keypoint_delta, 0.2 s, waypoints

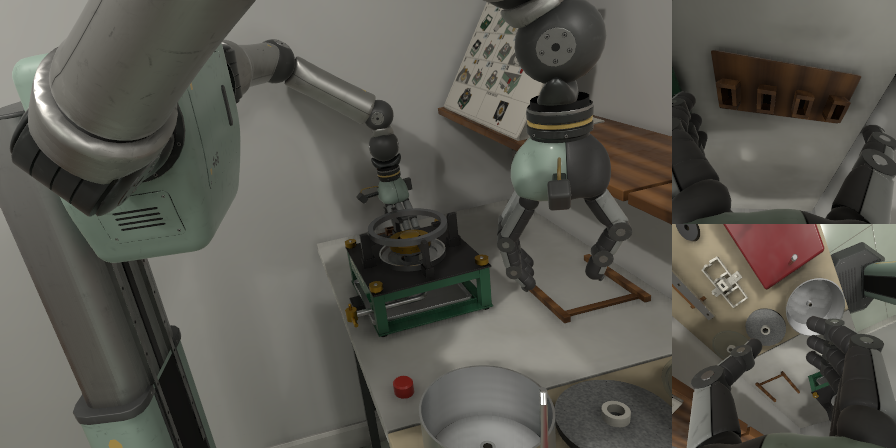R 193 305 518, 0 100 0, -96 -1 28, 51, tips 0 -35 145, 23 33 146, 0 34 147, -23 33 147. L 70 595 1329, 4 100 2, -21 -1 98, 126, tips 0 95 131, 23 -94 134, 0 -94 134, -23 -94 134. Base. Camera 1448, -7 38 92, 99 17 0

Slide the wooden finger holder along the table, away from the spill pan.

R500500500504500498495500501t500500500i500500501m500500500r500500499 L499508502496504495509498498t500500500i500500500m500500500r500500500 B500500500
